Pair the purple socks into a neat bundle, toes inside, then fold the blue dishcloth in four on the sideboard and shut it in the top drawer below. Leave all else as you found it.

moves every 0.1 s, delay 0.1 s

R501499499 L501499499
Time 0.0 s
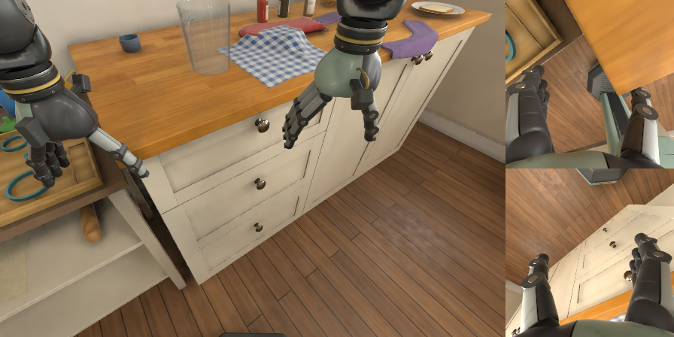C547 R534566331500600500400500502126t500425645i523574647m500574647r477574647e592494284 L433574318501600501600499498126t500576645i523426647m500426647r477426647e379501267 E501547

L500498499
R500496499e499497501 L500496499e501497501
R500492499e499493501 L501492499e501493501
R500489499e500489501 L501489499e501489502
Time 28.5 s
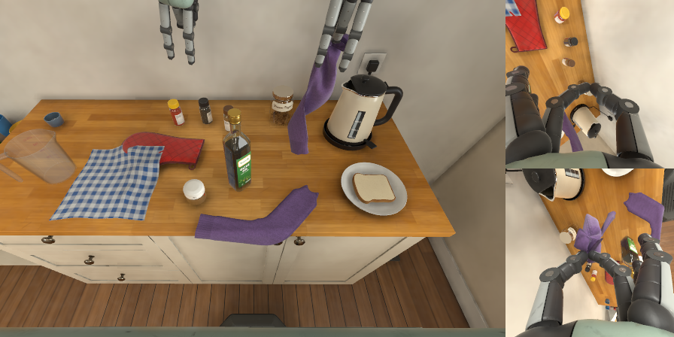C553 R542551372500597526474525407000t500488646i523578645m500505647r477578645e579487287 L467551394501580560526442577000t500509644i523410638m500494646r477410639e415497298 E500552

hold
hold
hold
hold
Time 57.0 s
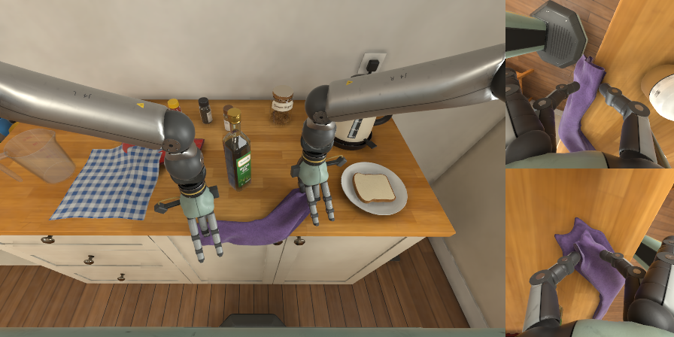C553 R540650340504599488529487405029t500476645i523602630m500523646r477602630e588537313 L467650318504599488471513595029t500524645i523398629m500477646r477399630e404538313 E500552

R500478498t500493500m500507500 L500478499r500498498
R499470497501502500500m500505500 L499469499501501500500
R497469496501505500500t500497500 L496466498501503500500e494477491
R494478492501511500500 L492470498502505501500e494478491
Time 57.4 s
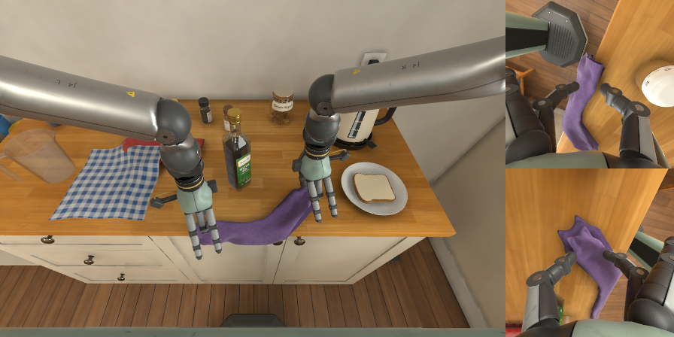C553 R540642339503599489528488405041t500470645i523603629m500528646r477603629e590532311 L467641318504599488471512595031t500525645i523398629m500476646r477399631e402533310 E500552

R492487490502516500500 L489476499502506501500e491482490
R492494490503517500500 L488482499502507501500
R491496490503517500500 L488485499503508501500
R491496489503517500500 L488485498503507500500
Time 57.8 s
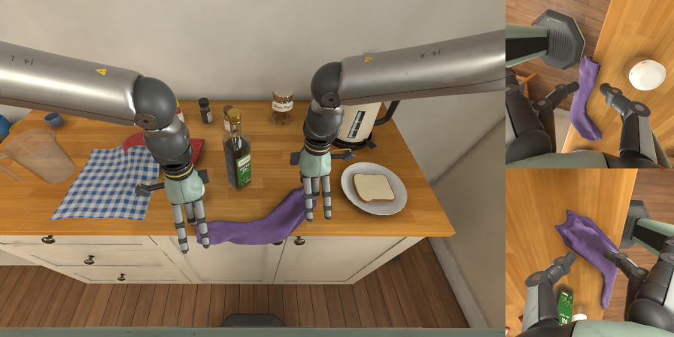C553 R537635337502600491511491401042t500469645i523603629m500529646r477603629e593530309 L463632318502600491478509597031t500525645i523398629m500476646r477399631e399525306 E500552

R491496489503517500500e499499500 L488485498503507500500
R491497489503517500500 L487485498503507501500
R491498489503517500500 L486485498502506501500
R492499489502517500500 L486486499502505500500
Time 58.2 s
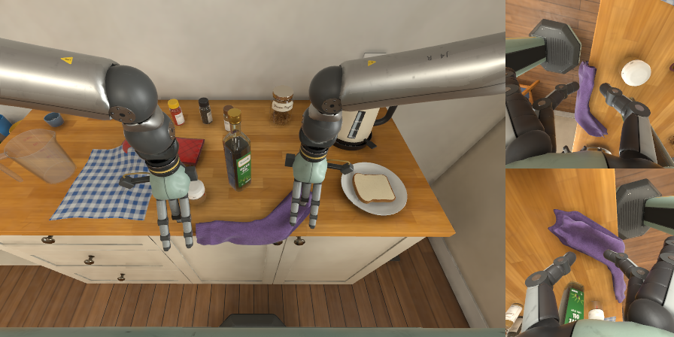C553 R533634332500600496482496402042t500469645i523603629m500529646r477603629e594530309 L457625318501600496491504599031t500525645i523398629m500476646r477399631e393521301 E500552

R492501490502517500500 L486487499502505500500r500498498
R491502489501517500500 L485487498502504501500t500496499i500501501m500505499r500499499
R491503489501517500500 L485488498501503501500t500499500i500499500m500501500r500498498
R491504489501517500500 L484488498501503500500t500501500r500497497
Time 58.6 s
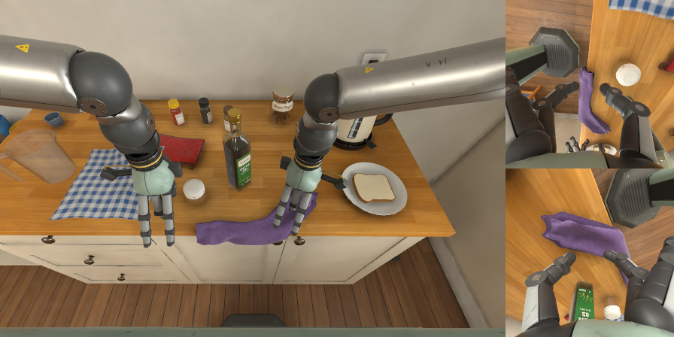C553 R529634328499600499457499410042t500469645i523603629m500529646r477603629e593532310 L451619318500600499498501600030t500524645i523398629m500477646r477399631e387518295 E500552

R491505489501517500500 L483489499t500501500
R491506489500517500500 L482490499e489497486
R491507490500518500500 L482490499500500501500
R492508490500518500500e490507505 L482490498
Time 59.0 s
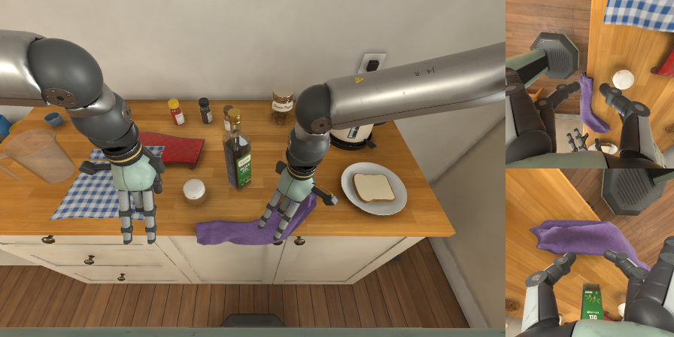C553 R525637324500600500435500424042t500469645i523603629m500529646r477603629e591535312 L443614318500600500501500600029t500524645i523398630m500478646r477400631e381517288 E500552

R492508490500517500500e492505504 L483490498
R492507489500517500500 L482490498
R492507489500517500500 L483491498
R493506491500514500500 L485492499
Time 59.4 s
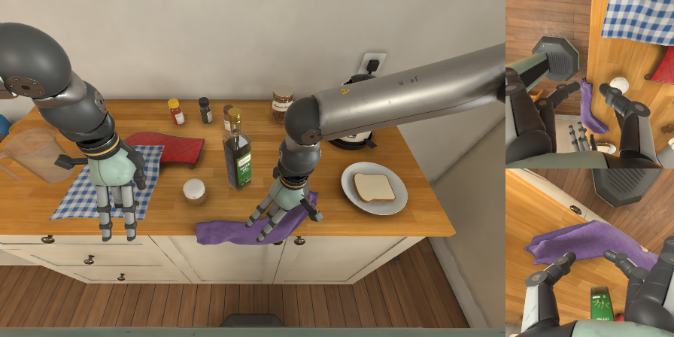C553 R521640320500600500417500444042t500469645i523603629m500529646r477603629e587537314 L435610318500600500501500600029t500524645i523398630m500478646r477400631e375517281 E500552

R495505493500510500500 L489494499
R499502496500505500500 L495496499
R501500498
hold
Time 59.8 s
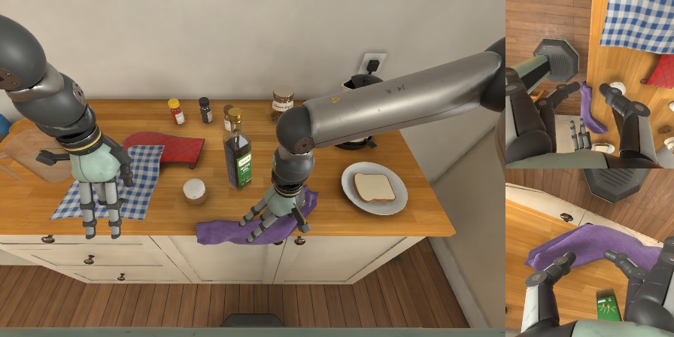C553 R519642317500600500409500458042t500469645i523603629m500529646r477603629e585540315 L430607318500600500501500600029t500524645i523398630m500478646r477400631e372519277 E500552

hold
hold
R500508501
R499517504
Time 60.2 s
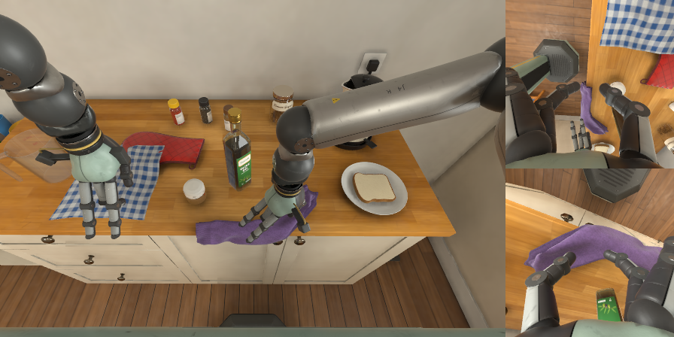C553 R519642317500600500409500458042t500469645i523603629m500529646r477603629e585540315 L430607318500600500501500600029t500524645i523398630m500478646r477400631e372518277 E500552

R499520505
R499520504
R500517502
R500513499
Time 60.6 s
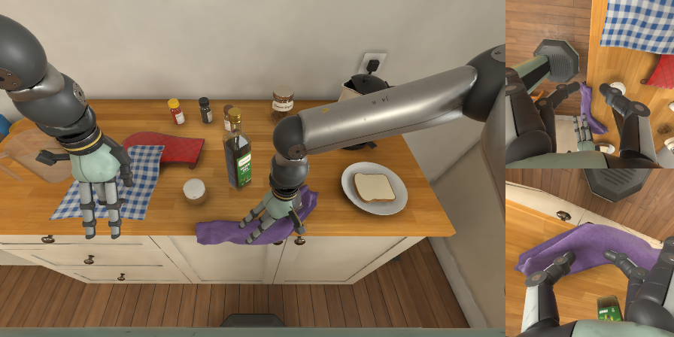C553 R518649319500600499409500458042t500469645i523603629m500529646r477603629e583545316 L430608318500600500501500600029t500524645i523398630m500478646r477400631e372518277 E500552

R501507499
R501502499
hold
Rm500501501
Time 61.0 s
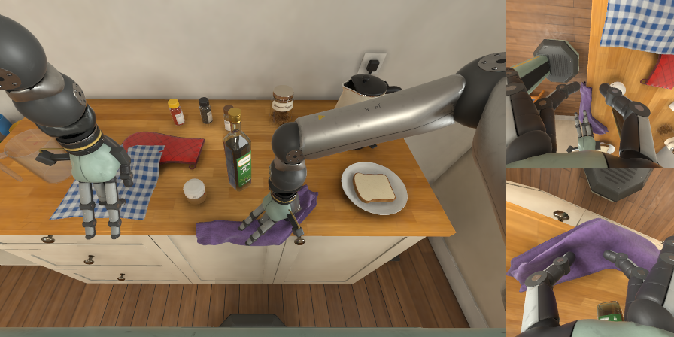C552 R518654320500600500409500458042t500469645i523603629m500529646r477603629e582548317 L430607318500600500501500600029t500524645i523398630m500478646r477400631e372518277 E500552

Rt500503500m500498501
Rt500505500m500496501
hold
Rt500505500m500495500
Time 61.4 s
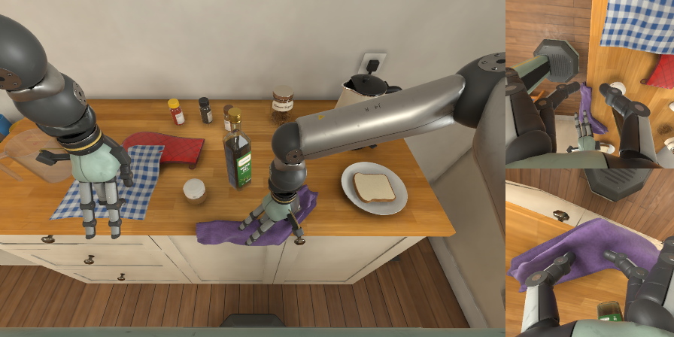C553 R518654320500600500409500458040t500470645i523603629m500528646r477603629e582548317 L430608318500600500501500600029t500524645i523398630m500478646r477400631e372519277 E500552

Rt500505500m500495500
Rt500505500m500495500
Rt500505500m500495500
Rt500505500m500495500
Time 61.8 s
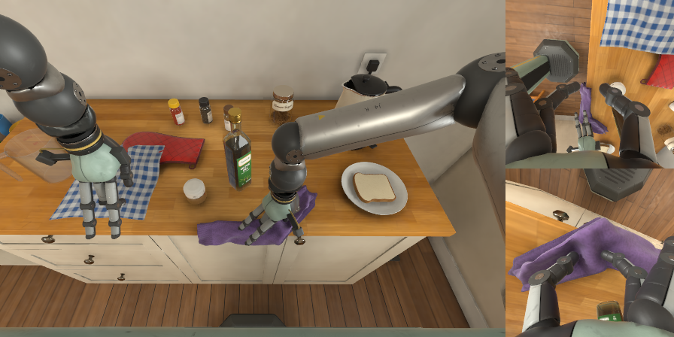C553 R518654320500600500409500458032t500475645i523603629m500524646r477603629e583548317 L430608318500600500501500600029t500524645i523398630m500478646r477400631e372519277 E500552

Rt500505500m500495500
Rt500505500m500496500
Rt500505500m500496500
Rt500505500m500496500
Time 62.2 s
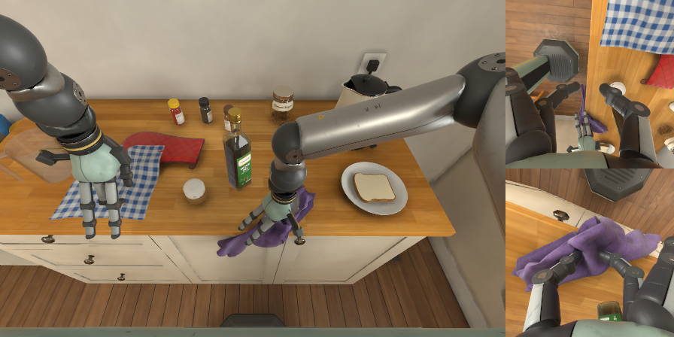C553 R518654320500600500409500458023t500479645i523603629m500520646r477603629e582548317 L430608318500600500501500600029t500524645i523398630m500478646r477400631e372518277 E500552

Rt500505500m500496500
Rt500505500m500496500
Rt500505500m500496500
Rt500505500m500496500
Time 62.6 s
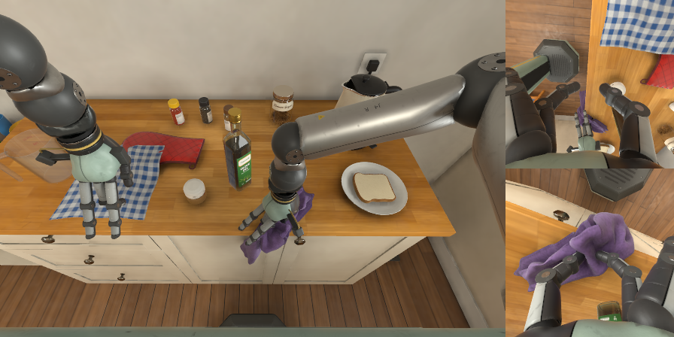C553 R518654320500600500409500458014t500484645i523603629m500516646r477603629e582548317 L430607318500600500501500600029t500524645i523398630m500478646r477400631e372518277 E500552

Rt500505500m500496500
Rt500505500m500496500
Rt500505500m500496500
Rt500505500m500495500
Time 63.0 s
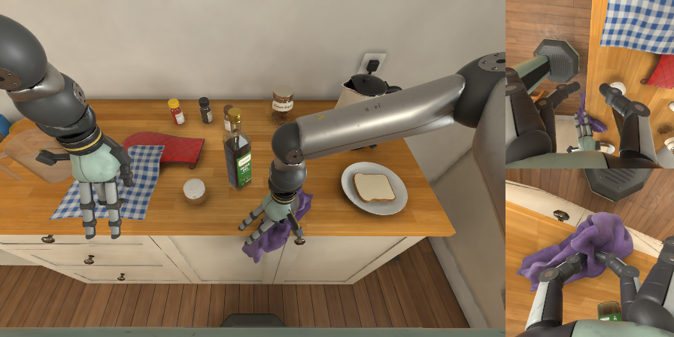C553 R518654320500600500409500458008t500488645i523603629m500514646r477603629e582548317 L430607318500600500501500600029t500524645i523398630m500478646r477400631e372518277 E500552

Rt500501500
Rt500505498m500494498
Rt500512495i500495504m500484493r500495504
Rt500518492i500494505m500476488r500494505
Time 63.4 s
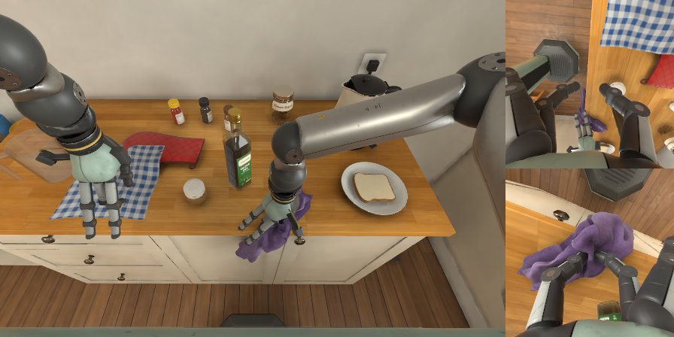C552 R518654320500600500409500458005t500490646i523603629m500512647r477603629e582548317 L430608318500600500501500600029t500524645i523398630m500478646r477400631e372519277 E500552

Rt500518491i500494505m500474487r500494505
R501500498i500494505r500494505
R501499498i500494505m500475487r500494505
R501499499i500493505r500493505
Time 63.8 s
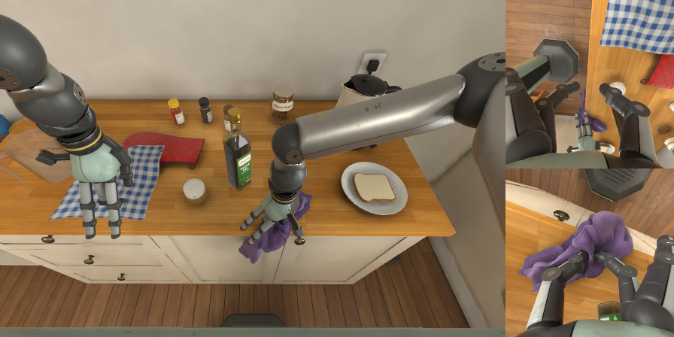C553 R518654320500600500409500458002t500492645i523596634m500511646r477596634e582548317 L430608318500600500501500600029t500524645i523398630m500478646r477400631e372518277 E500552

R501499499i500493504r500493504
Ri500495503r500495503
Ri500494503r500494503
Ri500493504r500493504
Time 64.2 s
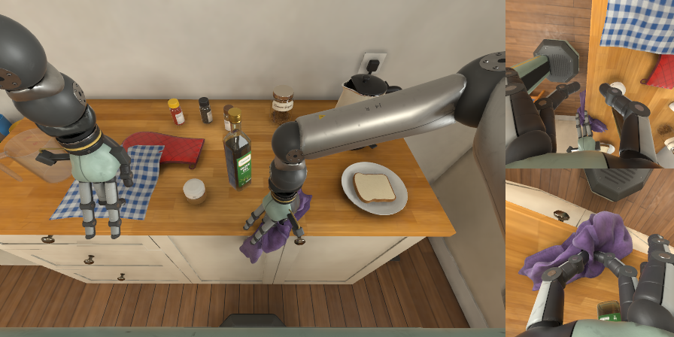C553 R518654320500600500409500458002t500492645i523588640m500511646r477588640e583548317 L430607318500600500501500600029t500524645i523398630m500478646r477400631e372518277 E500552

hold
Ri500494503r500494503
hold
hold
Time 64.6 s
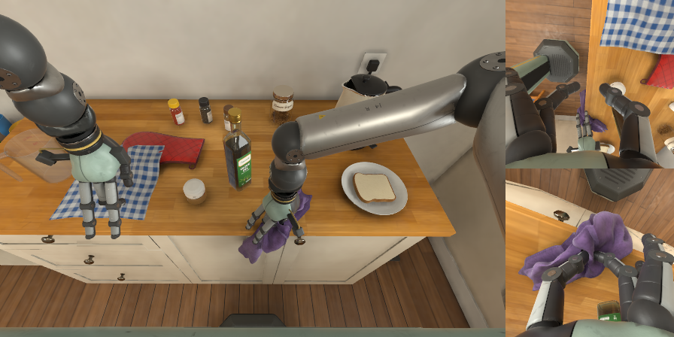C553 R518654320500600500409500458002t500492645i523582643m500511646r477582643e583548317 L430607318500600500501500600029t500524645i523398630m500478646r477400631e372518277 E500552

Ri500498501r500498501
hold
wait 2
R501490499
R501480499e503484499
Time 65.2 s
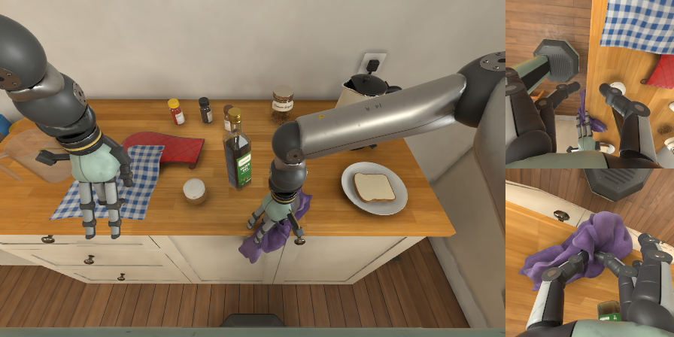C553 R518654320500600500409500458002t500492645i523578645m500511646r477578645e583548317 L430607318500600500501500600029t500524645i523398630m500478646r477400631e372518277 E500552

R502470500
R505464501499500500500
R511462505497501499500e509473492
R516461510496500498500e507462489
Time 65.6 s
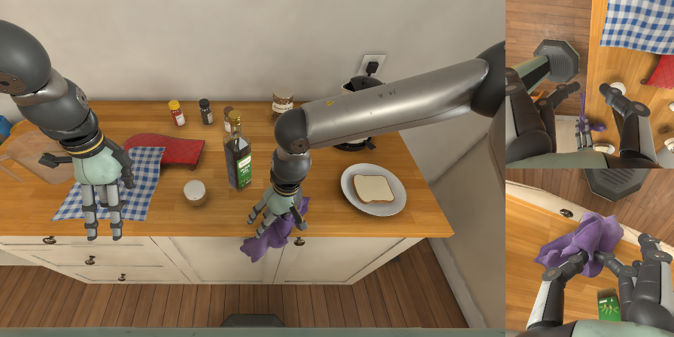C553 R518646320500600500409500458002t500492645i523578645m500511646r477578645e585541315 L430609318500600500501500600029t500524645i523398630m500478646r477400631e372519278 E500552

R523464514494500497500e507468489
R526465516493500496500e506469489
R529466518492500496500e503468488
R529466518492500496500e498471489
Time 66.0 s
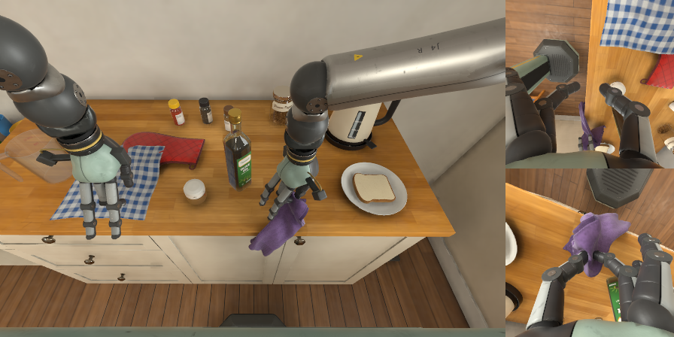C553 R528627326504600491409500458002t500492645i523578645m500511646r477578645e589525310 L430608318500600500501500600029t500524645i523398630m500478646r477400631e372519277 E500552

R529466517492500496500e494471489
R529466518492500496500e490472490
R529466518493500496500e483473491
R529467517493500496500e477474492
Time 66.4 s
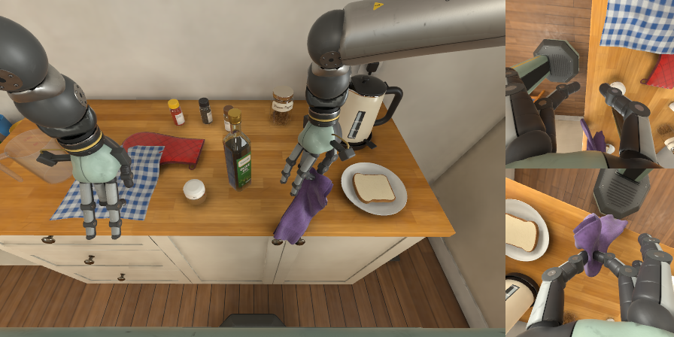C553 R539614332509598481409500458002t500492645i523578645m500511646r477578645e587512305 L430608318500600500501500600029t500524645i523398630m500478646r477400631e372519277 E500552

R528467517493500496500e470475493
R527468516493500496500e465478495
R522474512494500496500e467487499
R515482508496500497500e472493500
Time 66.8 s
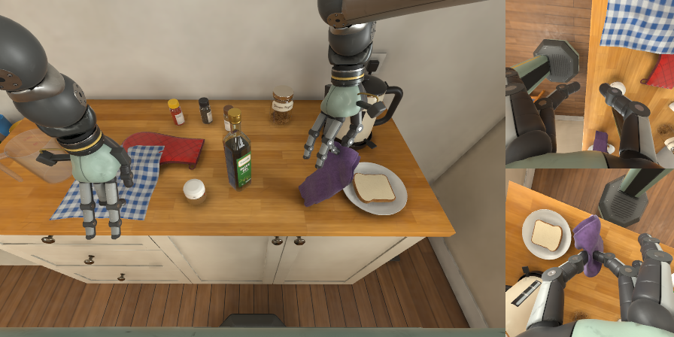C553 R552598341514594469409499458002t500492645i523578645m500511646r477578645e576501301 L430608318500600500501500600029t500524645i523398630m500478646r477400631e372519277 E500552

R509491504e481496500
hold
hold
hold
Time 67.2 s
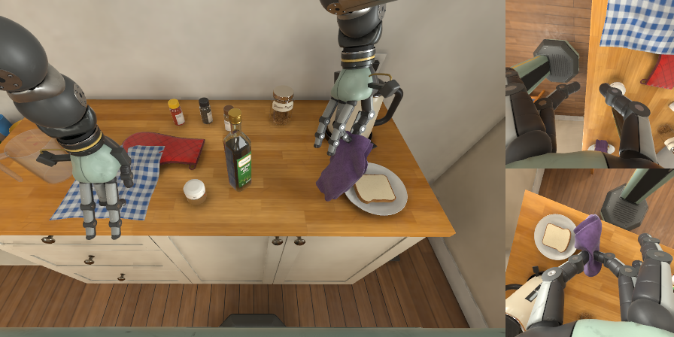C553 R557593343516592465409500458001t500492645i523578645m500511646r477578645e570498300 L430608318500600500501500600029t500524645i523398630m500478646r477400631e372519277 E500552

hold
hold
R501499499
hold
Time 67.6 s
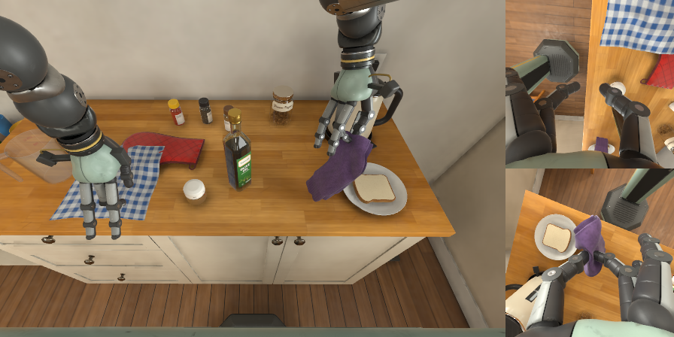C553 R556593343516592465409500458001t500492645i523578645m500511646r477578645e570498301 L430608318500600500501500600029t500524645i523398630m500478646r477400631e372519277 E500552

hold
hold
hold
hold
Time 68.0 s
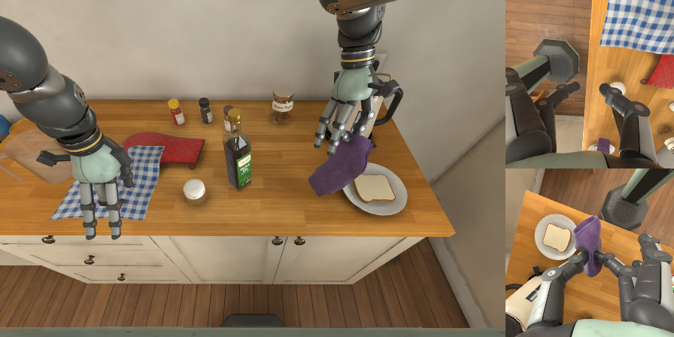C553 R557593344516592465409500458001t500492645i523578645m500511646r477578645e569498301 L430608318500600500501500600029t500524645i523398630m500478646r477400631e372519277 E500552

hold
hold
hold
hold
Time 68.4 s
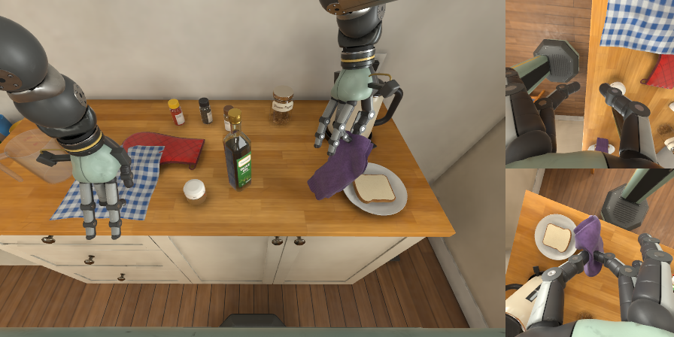C553 R557593344516592465409500458001t500492645i523578645m500511646r477578645e569498301 L430608318500600500501500600029t500524645i523398630m500478646r477400631e372519277 E500552

hold
hold
hold
hold
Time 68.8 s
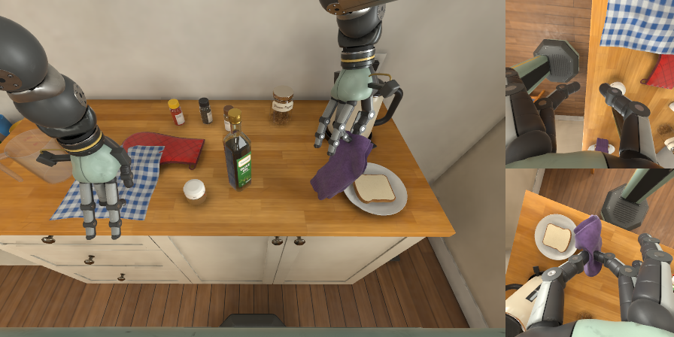C553 R557593344516592465409500458001t500492645i523578645m500511646r477578645e569498301 L430608318500600500501500600029t500524645i523398630m500478646r477400631e372519277 E500552

hold
hold
hold
hold
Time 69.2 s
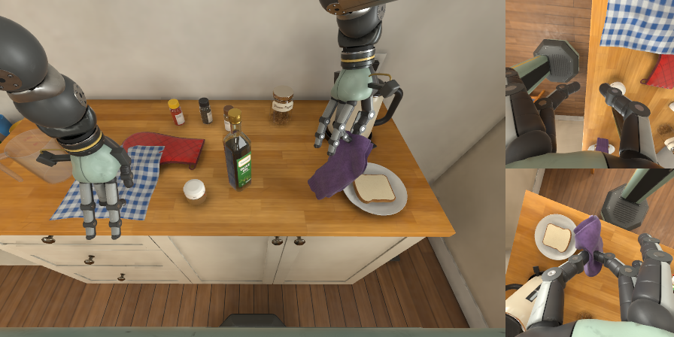C553 R557593344516592465409500458001t500492645i523578645m500511646r477578645e569498301 L430608318500600500501500600029t500524645i523398630m500478646r477400631e372519277 E500552

hold
hold
hold
hold
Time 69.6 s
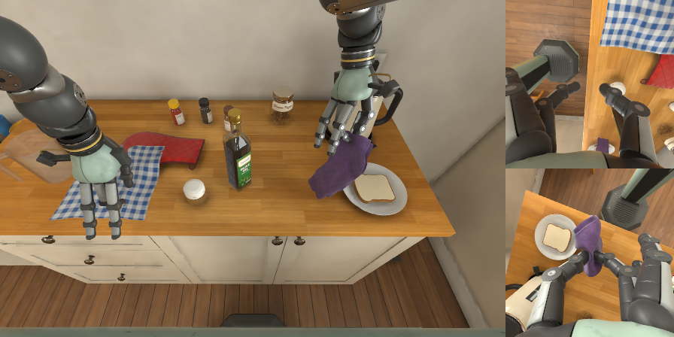C553 R557593344516592465409500458001t500492645i523578645m500511646r477578645e569498301 L430608318500600500501500600029t500524645i523398630m500478646r477400631e372519277 E500552

hold
hold
hold
hold
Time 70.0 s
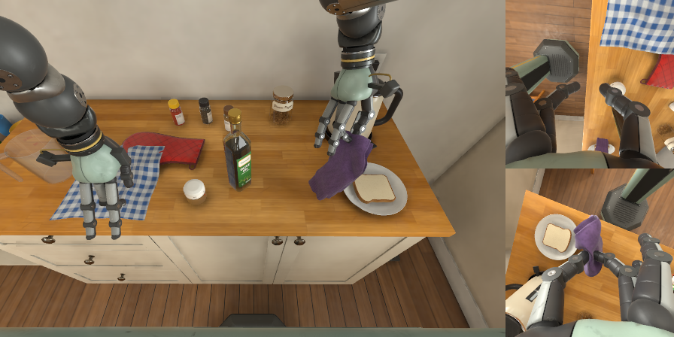C553 R557593344516592465409500458001t500492645i523578645m500511646r477578645e569498301 L430608318500600500501500600029t500524645i523398630m500478646r477400631e372519277 E500552

hold
hold
R499510497
R496521496
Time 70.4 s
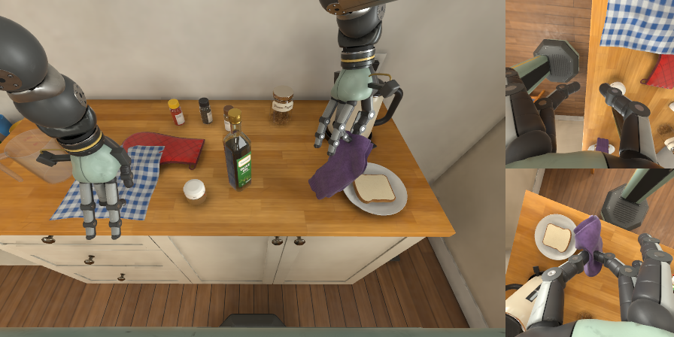C553 R557593344516592465409500458001t500492645i523578645m500511646r477578645e569498301 L430608318500600500501500600029t500524645i523398630m500478646r477400631e372519277 E500552

R490526496
R483525496
R475518495
R468512494
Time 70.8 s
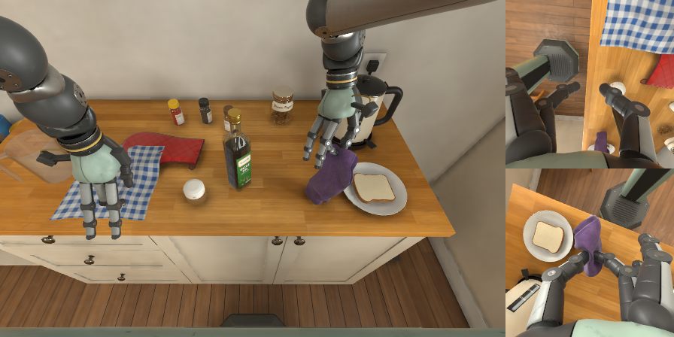C553 R550604342516592465409500458001t500492645i523578645m500511646r477578645e570504304 L430608318500600500501500600029t500524645i523398630m500478646r477400631e372519277 E500552

R466511492
R466514489
R468518487500500501500
R470522485
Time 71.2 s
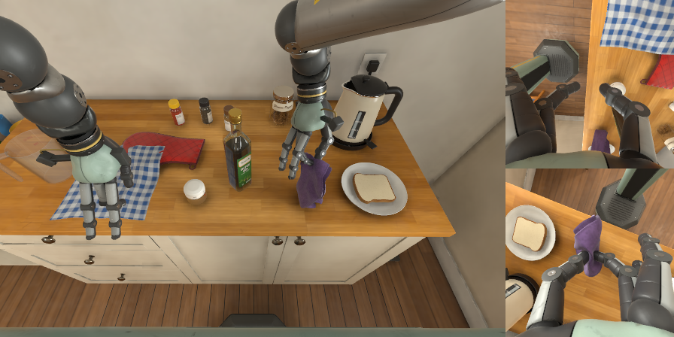C553 R538609340517592465409501458001t500492645i523578645m500511646r477578645e566508308 L430608318500600500501500600029t500524645i523398630m500478646r477400631e372519277 E500552

R472524485
R472525485e486517509
R475526486500500503500e491517508
R482524489501499506500
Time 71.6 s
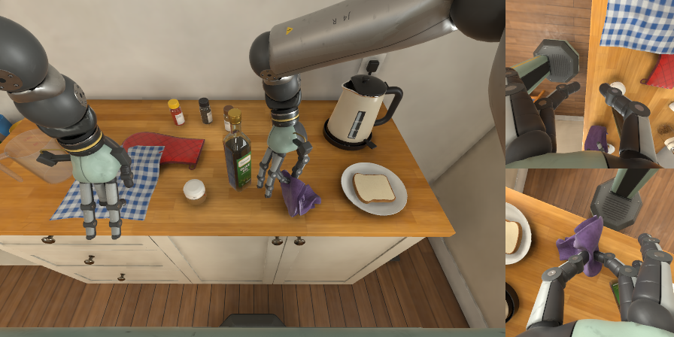C553 R524620334516592465409500458001t500492645i523578645m500511646r477578645e560516312 L430608318500600500501500600029t500524645i523398630m500478646r477400631e372519277 E500552

R498518496502499511500
R512511503502498516500
R521508506502497519500
R521508507502497520500
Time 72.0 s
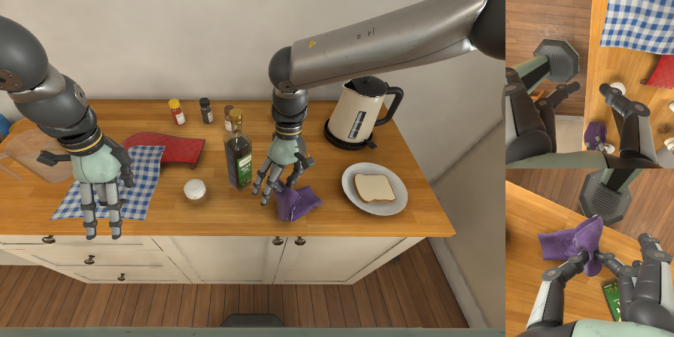C553 R523628333500594467412485455001t500492645i523578645m500511646r477578645e571521313 L431608318500600500501500600029t500524645i523398630m500478646r477400631e373519277 E500552

R520509506502497519500e551521492
R520511506502497519500e549526490
R520513507502498519500
R521515507502498519500
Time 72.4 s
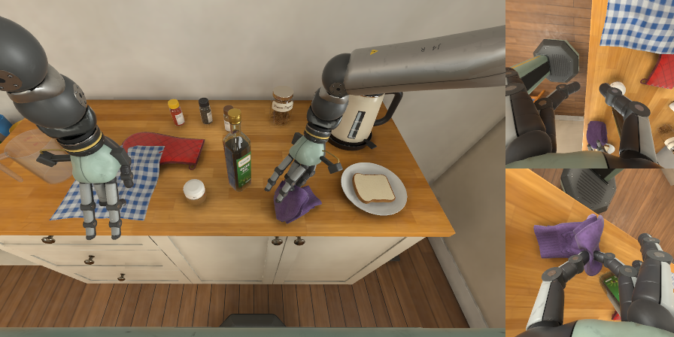C553 R530633336474592470422462451001t500492645i523578645m500511646r477578645e593529309 L430608318500600500501500600029t500524645i523398630m500478646r477400631e372519277 E500552

R520516507502497518500e532527488
R521519508502497518500e528532489
R520519507501497518500
R519519507502498517500
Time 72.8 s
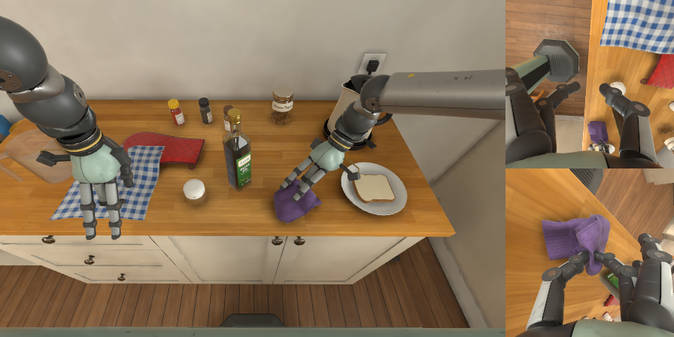C553 R538640340451582470437443447001t500492645i523578645m500511646r477578645e608541304 L430608318500600500501500600029t500524645i523398630m500478646r477400631e372519277 E500552

R517516506502498515500
R515514504501498513500
R508507502501499507500
R502502500
